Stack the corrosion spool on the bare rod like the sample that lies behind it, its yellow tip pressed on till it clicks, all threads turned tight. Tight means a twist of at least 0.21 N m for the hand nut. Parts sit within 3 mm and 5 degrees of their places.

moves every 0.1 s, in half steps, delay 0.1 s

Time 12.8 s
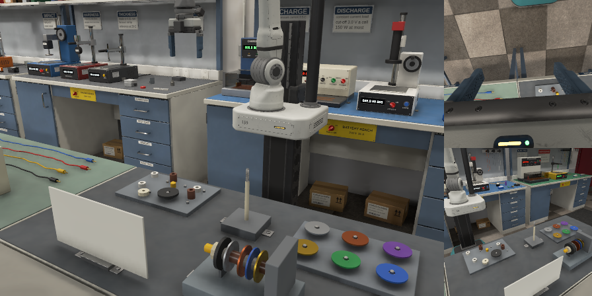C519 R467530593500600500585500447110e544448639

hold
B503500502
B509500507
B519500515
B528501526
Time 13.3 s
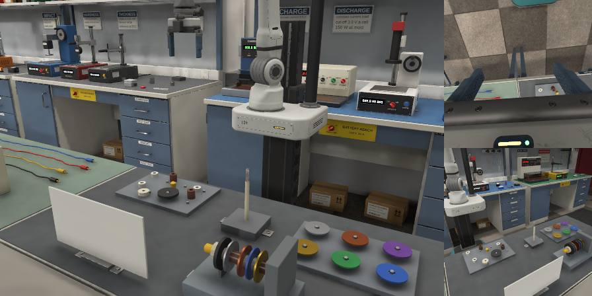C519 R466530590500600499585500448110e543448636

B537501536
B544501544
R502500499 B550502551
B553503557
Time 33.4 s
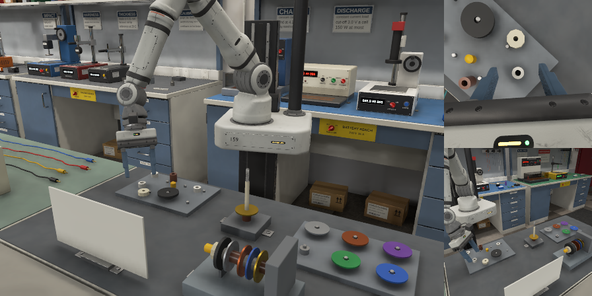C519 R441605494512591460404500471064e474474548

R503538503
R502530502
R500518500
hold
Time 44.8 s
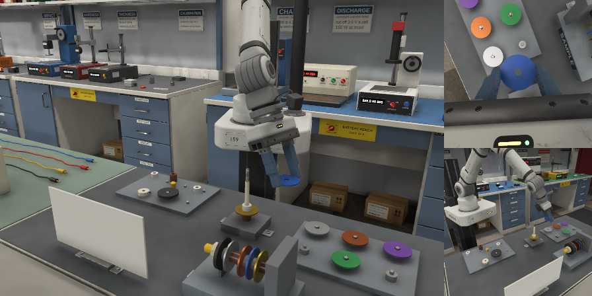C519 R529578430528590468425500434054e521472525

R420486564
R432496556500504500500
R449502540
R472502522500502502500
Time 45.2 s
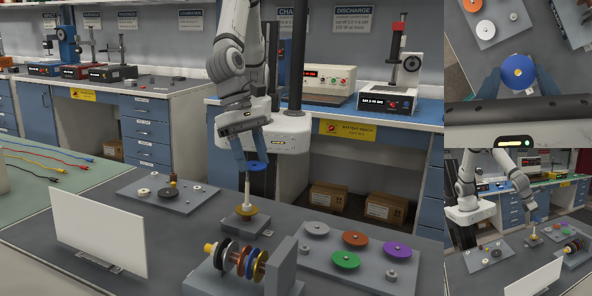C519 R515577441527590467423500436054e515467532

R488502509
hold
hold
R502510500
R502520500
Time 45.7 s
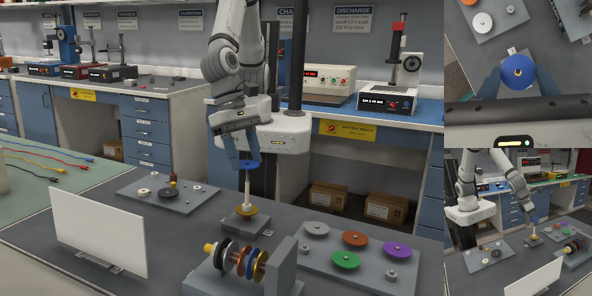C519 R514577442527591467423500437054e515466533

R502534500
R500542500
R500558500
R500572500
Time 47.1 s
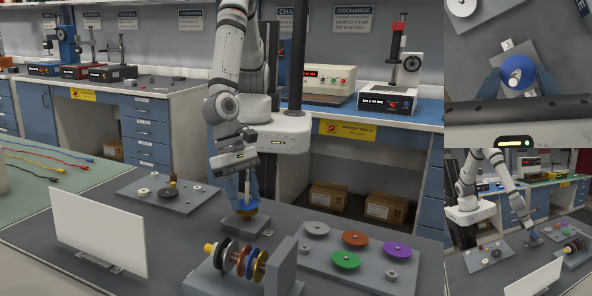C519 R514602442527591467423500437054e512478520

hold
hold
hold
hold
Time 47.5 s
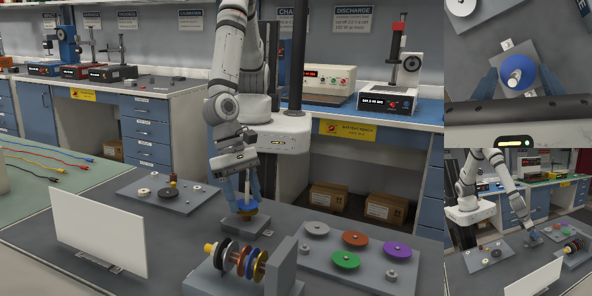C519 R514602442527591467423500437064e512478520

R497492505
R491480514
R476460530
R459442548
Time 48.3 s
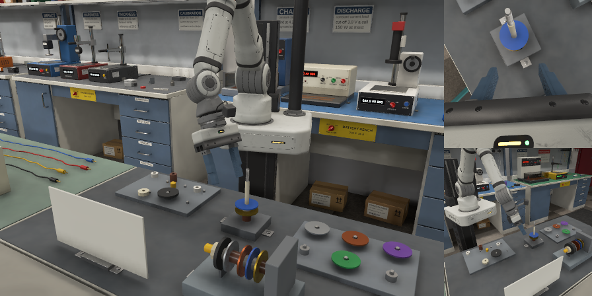C519 R499592460525591465419500442064e506467535

R420520583500520500500
R420524585500520500500
R422522582502520500500
R422522582502520500500
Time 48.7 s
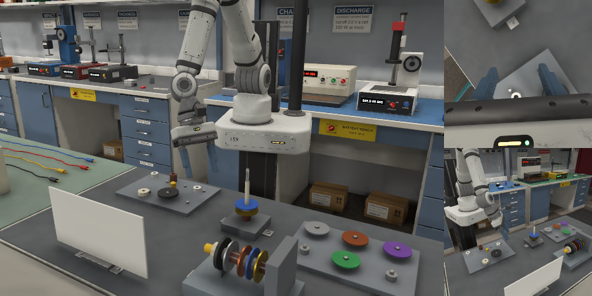C519 R482596476520590462411500454064e498465542

R420522583500520502500
R420524583500520502500
R422522582500518500500
R422522582502516500500
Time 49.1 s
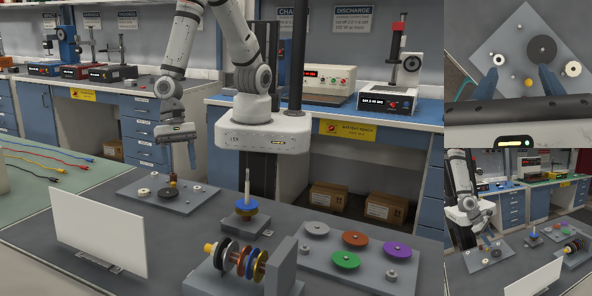C519 R466600493515590460406500466064e488466548

R421518580502514500500
R421518580502510502500
R433514570500508502500
R450510552
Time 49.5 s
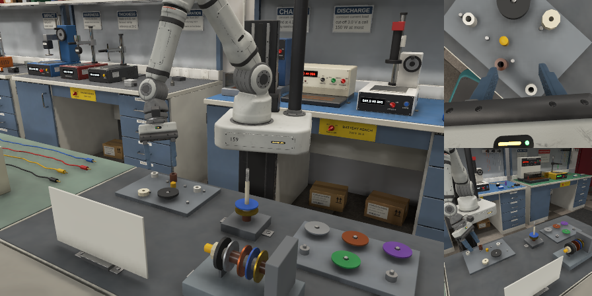C519 R451604509511591459404500474064e478468556

R471506529500504500500
hold
hold
hold
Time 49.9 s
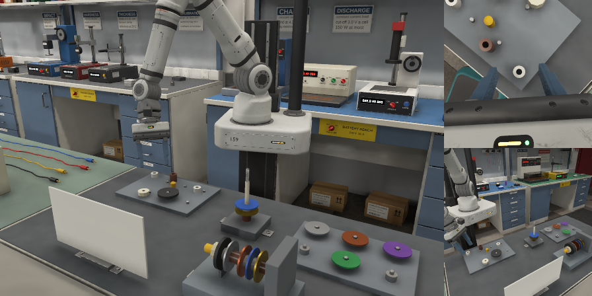C519 R447605513511591459403500475064e476468558

hold
R500514500500500500471
R500530498
R500536498
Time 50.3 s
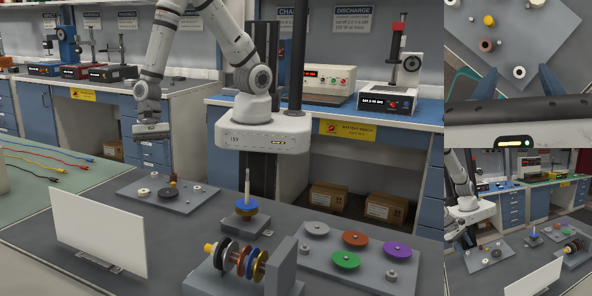C519 R447608513511591459403500475054e474470557

R498530500
R500518502
hold
hold
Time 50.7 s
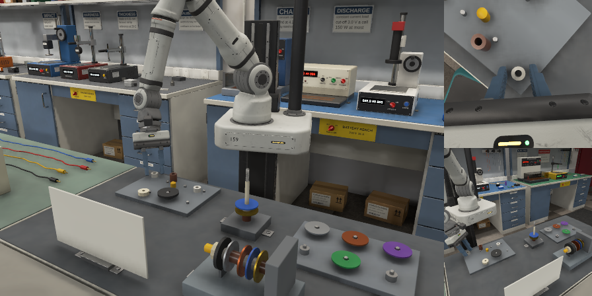C519 R447612513511591459403500475035e471473555

hold
hold
R500500500500500500481
hold
hold
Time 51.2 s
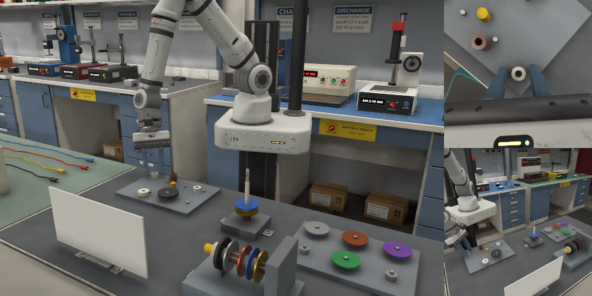C519 R447612513511591459403500475029e471473555

hold
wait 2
R500496500
R500482500
R502466498
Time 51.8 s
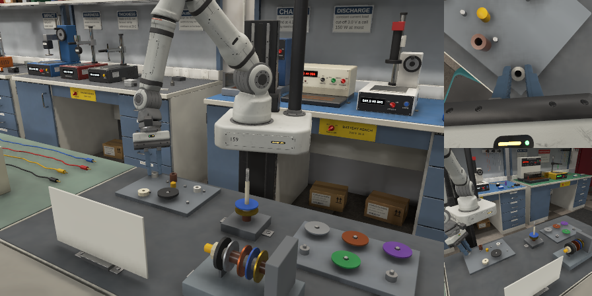C519 R447611513511591459403500475020e472472555

R513444485500496500500
R528430469500494500500
R550436448500490500500
R565452433500488500500
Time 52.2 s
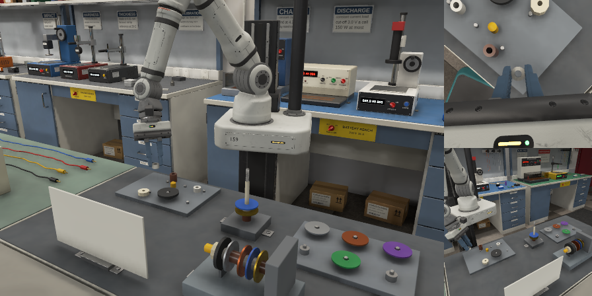C519 R451600509511591459404500473020e483465557

R573464423500486500500
R575466420500486500500
R575466420500484500500
R575464420500484500500
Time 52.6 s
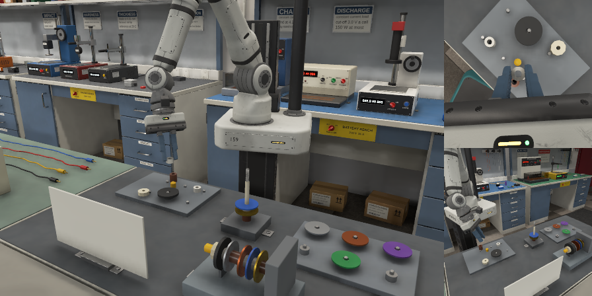C519 R466592493515591461407500464020e494461552

R575466420498486498500
R575466422498486498500
R573466423500486498500
R573464421500484500500
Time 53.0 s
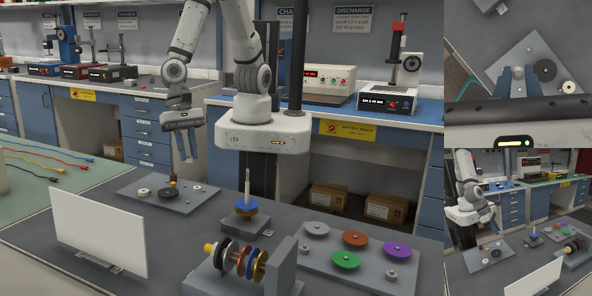C519 R481585477519591463411500454020e503460548

R575466420500486500500
R575466422498486498500
R575466422498486498500
R573468421500484500500
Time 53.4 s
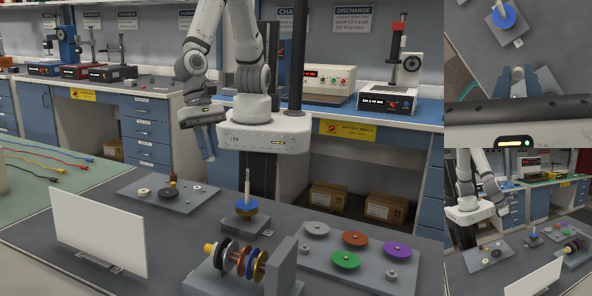C519 R496579461523591465416500445020e510461543

R575476420500486500500
R572486425500488498500
R555496443498492498500
R537500461
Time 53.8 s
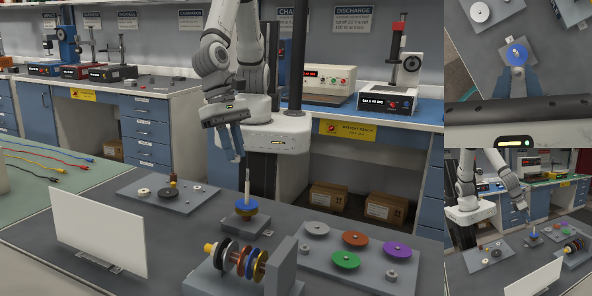C519 R511574446526591468422500438020e514465535

R518502480498498500500
hold
hold
R498498502
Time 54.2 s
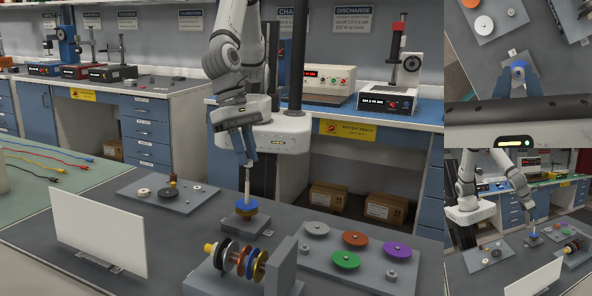C519 R514575442527591467423500437020e515466534

hold
hold
R500508500
R500520500
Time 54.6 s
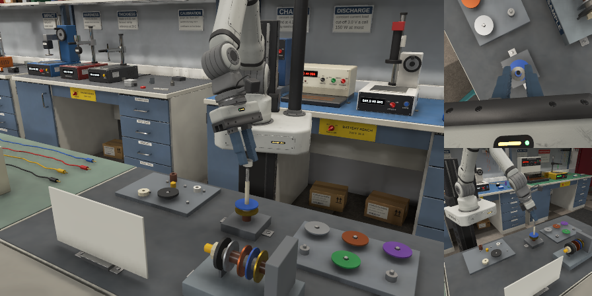C519 R514575442527591467423500437020e515466534

R500532500
R500542502
R500558502
R500572500
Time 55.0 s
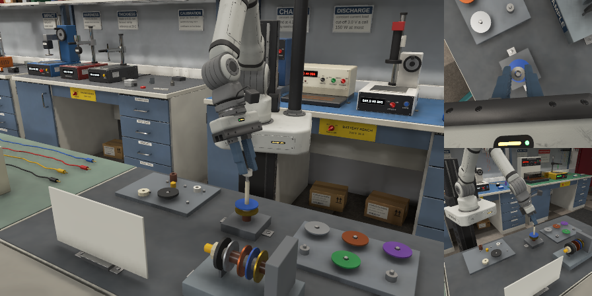C519 R514583442527591467423500437020e514469529

R500576500
R500568500
R500548502500500500500
R500530502
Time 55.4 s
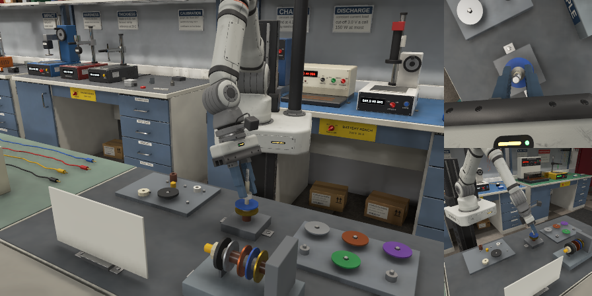C519 R514597442527591467423500437020e513475522

R498514500
hold
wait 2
R500500500500500500540
R500500500500500500540
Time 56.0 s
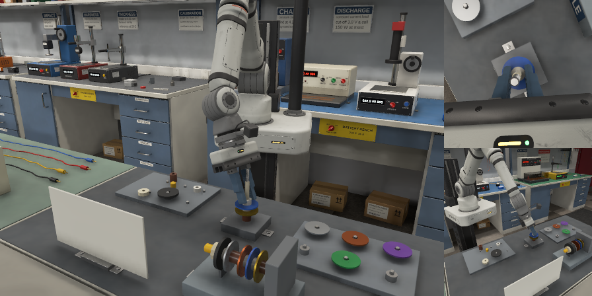C519 R514599442527591467423500437020e512476521

R500498500500500500540
R500494500500500500540
R500482500500500500535
R500464500
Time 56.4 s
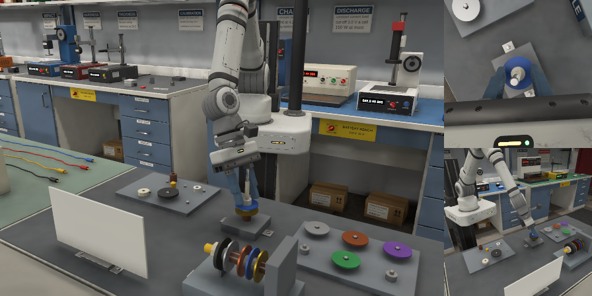C519 R514598442527591467423500437048e512475522

R500432500
R504408499
R517406494500498500500
R534428487500496500500
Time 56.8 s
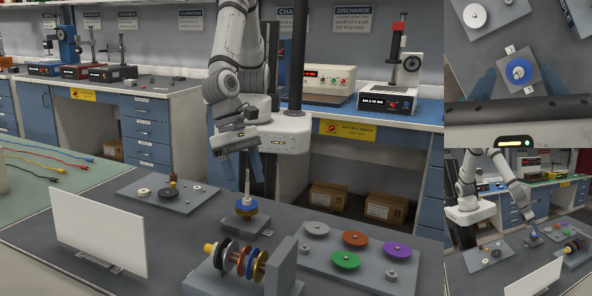C519 R515584442527591467423500437069e515468530

R560480477500492500500
R581530468500490500500
R592558464500488500500
R595562465500488500500
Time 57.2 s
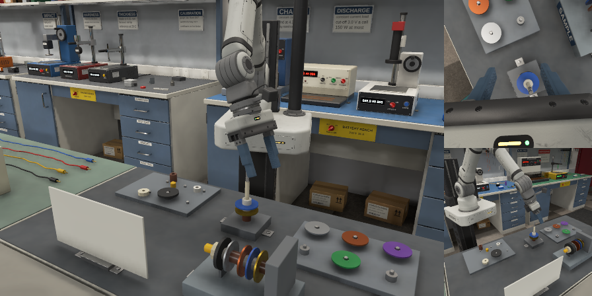C519 R528582437529591469426500432069e521471525

R593558466500488500500
R593560468500490500500
R595558465500490500500
R597552465500490498500
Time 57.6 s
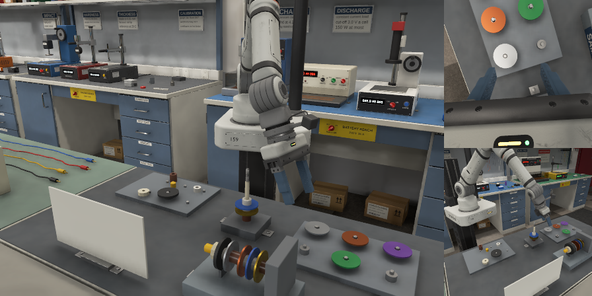C519 R547595430530591472432500427069e530481515

R598542462500490498500
R594534463498492498500
R576522471498496500500
R552512483498498500500
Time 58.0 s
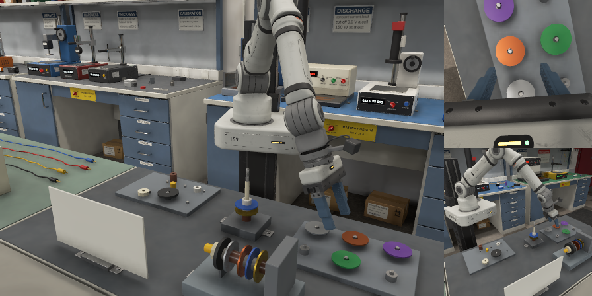C519 R566603422533591474437500422069e539490508

R525502491
hold
hold
hold
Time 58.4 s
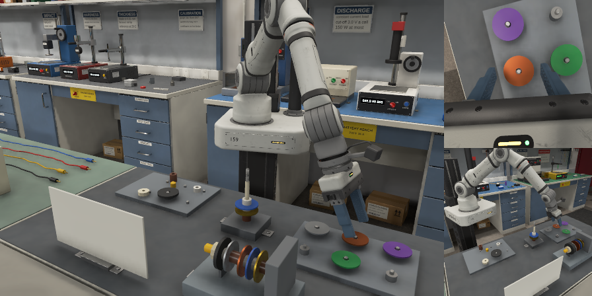C519 R571604421533591473437500422069e541492507

hold
R500516500
R500532500
R500538500
R500532500
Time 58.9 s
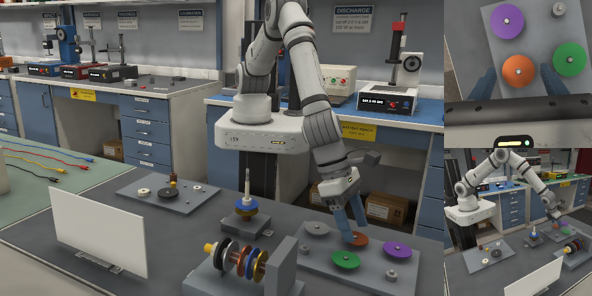C519 R571609421533591473437500422069e541494505

R500518502
R500506500
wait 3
R500500500500500500479
hold
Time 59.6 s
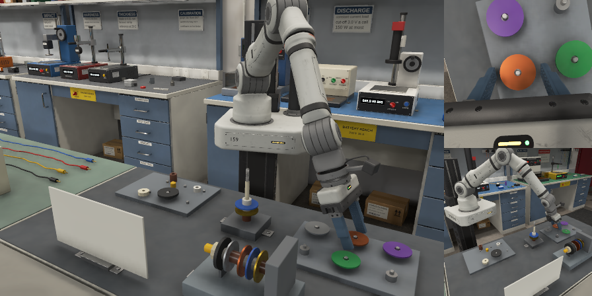C519 R571611421533591473437500422069e541496505

hold
hold
hold
hold
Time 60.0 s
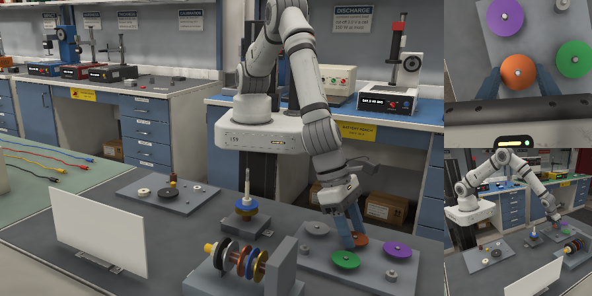C519 R571611421533591473437500422054e541496505

R500490502
R500476502
R491452504
R475428509500502500500
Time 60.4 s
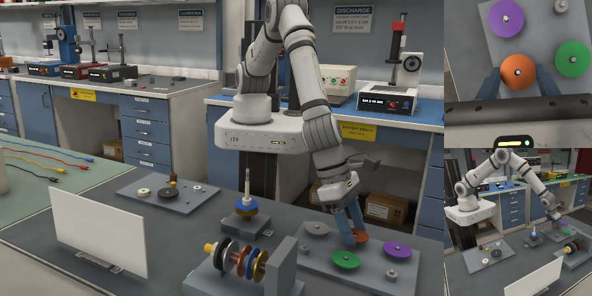C519 R571607421533591473437500422054e541493506

R451420519502506500500
R428428528502510500500
R411442534500512500500
R405448535500512500500
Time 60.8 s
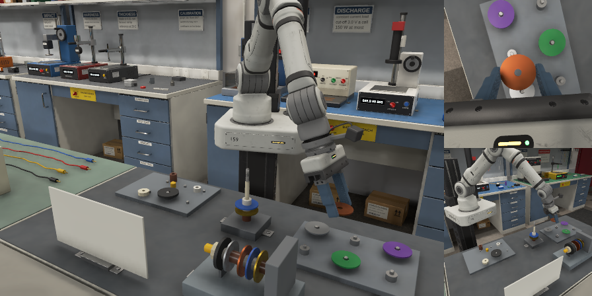C519 R558593426531591471433500426054e534481515

R406448537500512500500
R406448537502512500500
R404448537500510502500
R404452537500510502500
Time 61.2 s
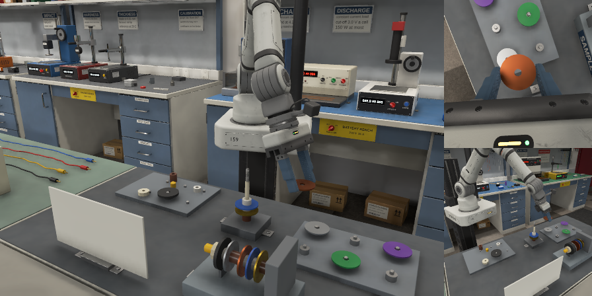C519 R538582433529591469427500432054e525472525

R404462537500510500500
R402476538502508500500
R413490533502506500500
R436500526
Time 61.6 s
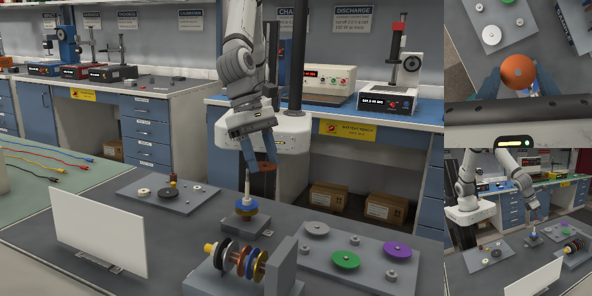C519 R519576441528591468423501436054e517467532

R464502514
R485502505
hold
hold
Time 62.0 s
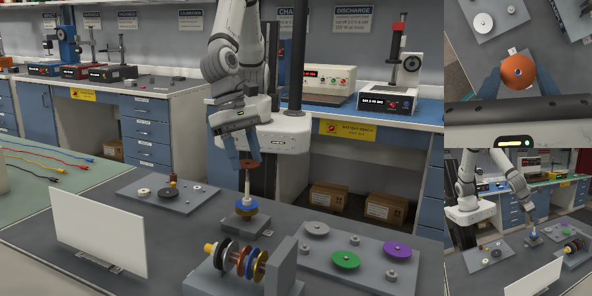C519 R514577442527591468423501436054e515466533

hold
R500508502
R500518502
R500528502
R500534500
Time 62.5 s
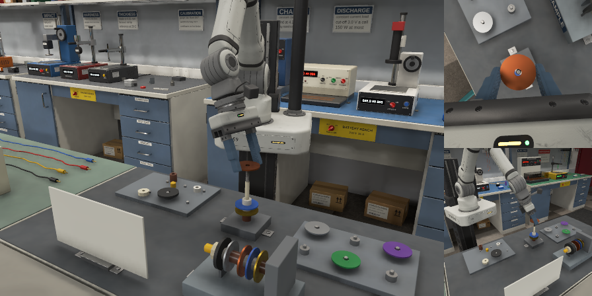C519 R514579443527591468423501436054e514468531

R500548500
R500562500
R500568500
R500562500
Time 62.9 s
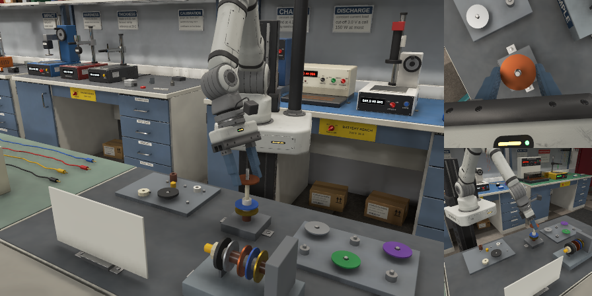C519 R514590442527591468423501436054e513472525

R500544502
R500526502
R500510502
hold
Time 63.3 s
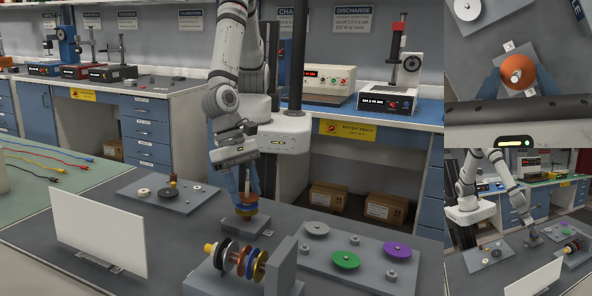C519 R514598443527591468423500437054e512476522

hold
R500500500500500500510
hold
hold
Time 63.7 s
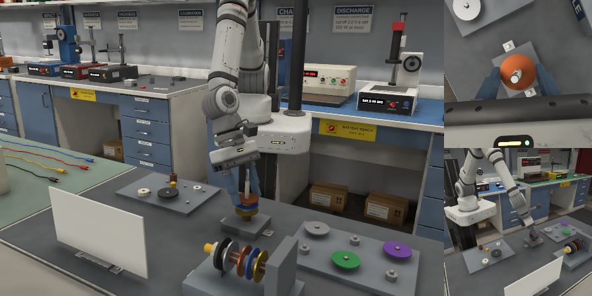C519 R514598443527591468423500436063e512476522

hold
R495496505
R487488515
R474474532
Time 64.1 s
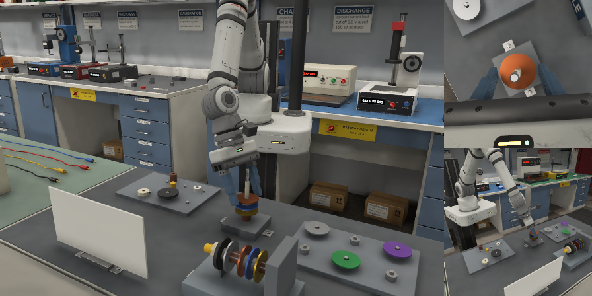C519 R513598444527591468423500436064e512475523

R458460552500502500500
R443464570500506500500
R435478579500514500500
R432496584500518500500
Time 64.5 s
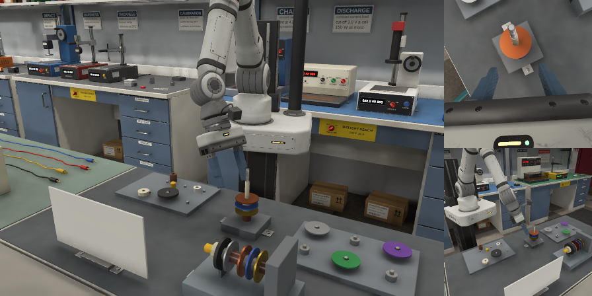C519 R503591456526590466420500440064e508468533

R430504585500520500500
R428508585500522502500
R430508585502522502500
R432508584502522500500
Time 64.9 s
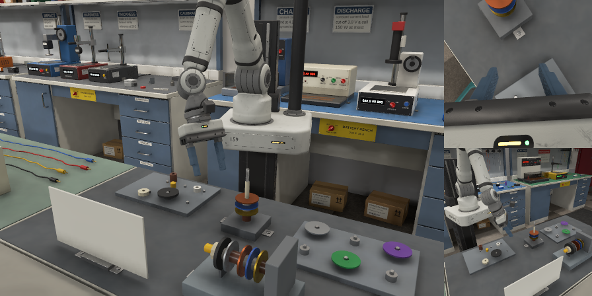C519 R488592473520591463412500453064e502463542

R430508585500522500500
R430512585500522500500
R432518582502520500500
R435528579502518500500
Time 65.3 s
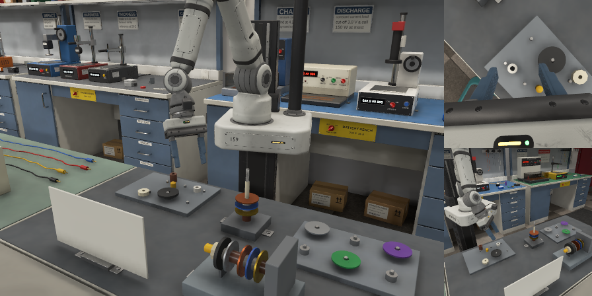C519 R474595490515590460406500466064e496462550

R438538575502514502500
R450540562500510502500
R464532543
R481520525500502500500
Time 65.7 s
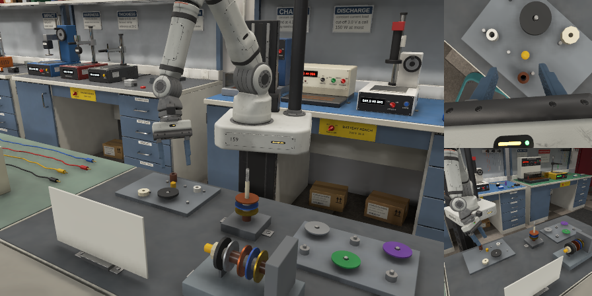C519 R464602503511590459404500474064e486465553

R492508510
hold
hold
hold
R500516498500500500472
